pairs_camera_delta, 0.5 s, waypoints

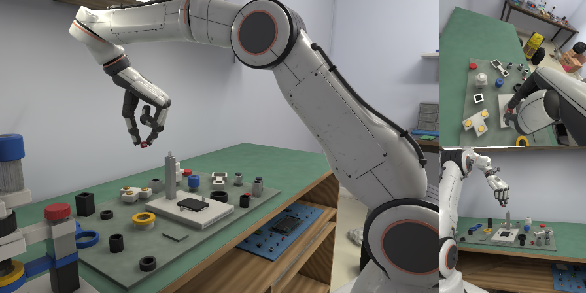R -206 -22 839, -17 93 32, 92 3 39, 2, tips 22 51 176, 23 82 178, 10 64 89, -15 61 79, -31 60 72. Base. Camera 359, 1 -98 -21

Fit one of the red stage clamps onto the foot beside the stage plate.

position x=+90 y=+6 z=-2 rotation rx=+1.6 ry=+33.0 rz=+6.0 grip=-2 thumb thumb_x=+2 thumb_y=+14 thumb_z=-5 index index_x=+2 index_y=-13 index_z=-4 middle middle_x=+0 middle_y=+0 middle_z=+0 ring ring_x=+0 ring_y=+0 ring_z=+0 little little_x=+1 little_y=+0 little_z=+0
